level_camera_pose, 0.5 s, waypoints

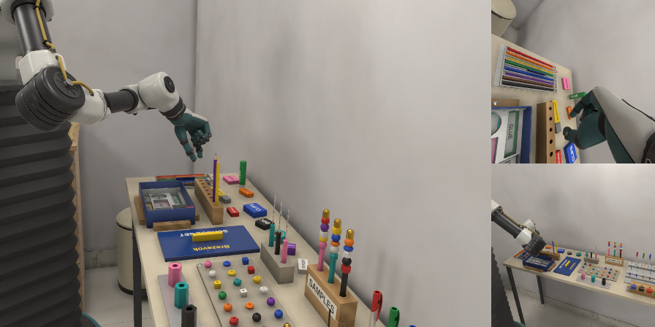R -117 360 1230, 34 93 -13, 37 0 93, 10, tips 15 29 124, 15 65 125, 6 43 74, -10 40 66, -21 39 60. Base. Camera 494, 2 29 96, 100 -5 0
R471590557534593487537500593010t500500500i500500500m500500500r500500500l500500500 B500500500

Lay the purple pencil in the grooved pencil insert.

R479586536564554446564500577010m500500499l500500499
